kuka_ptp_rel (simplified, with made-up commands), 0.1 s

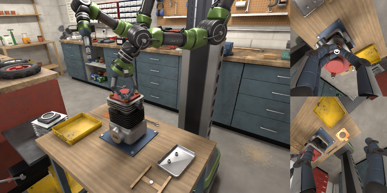R joints 23 15 107 41 -106 121, 535 -335 385, 0 0 -100, -59 -81 0, 126, tips 0 -75 146, 12 74 147, -12 74 147. L joints -27 20 78 9 -58 165, 589 -59 255, 1 0 -100, 76 -65 1, 4, tips 0 10 145, 12 -12 146, -12 -10 146. Torso joints 829. Base. Camera 1027 395 549, -71 -56 -44, -61 79 -4

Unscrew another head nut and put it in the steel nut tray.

R: PTP_REL {A1 -0.03, A2 0.03, A3 -0.07, A4 -0.02, A5 0.03, A6 0.00}
L: PTP_REL {A1 1.04, A2 1.06, A3 -1.60, A4 6.49, A5 -3.61, A6 -12.04}
L: GRIP(9.6)
L: SET_thumb({thumb_x 0.0, thumb_y 1.9, thumb_z 0.1})
L: SET_index({index_x 0.0, index_y -1.6, index_z 0.1})
L: SET_middle({middle_x 0.0, middle_y -2.0, middle_z 0.0})
